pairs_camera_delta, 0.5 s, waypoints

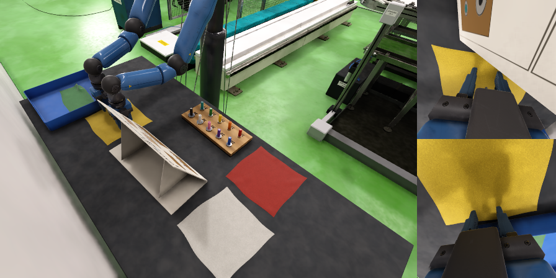R -514 -168 1136, -4 66 75, -73 49 -47, 44. L -397 -70 1056, -3 66 75, -73 49 -47, 42. Base. Camera 786, 3 -66 -75

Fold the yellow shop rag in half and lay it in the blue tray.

R: position x=-5 y=+13 z=+8 | L: position x=-4 y=+15 z=+11 | base forward=+0 left=+0 turn_left=+0.0
